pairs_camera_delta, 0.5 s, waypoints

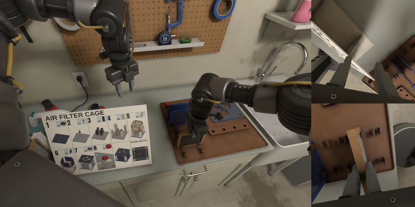R 175 142 682, 0 70 72, 20 70 -68, 11. L -119 -48 586, -1 69 72, 74 -48 47, 44. Base. Head 25 46. Camera 1589, 0 -70 -72

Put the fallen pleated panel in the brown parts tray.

R: position x=+0 y=+0 z=+0 grip=+19 | L: position x=+0 y=+0 z=+0 | base forward=+0 left=+0 turn_left=+0.0 | head pan=-0.1 tilt=+0.1
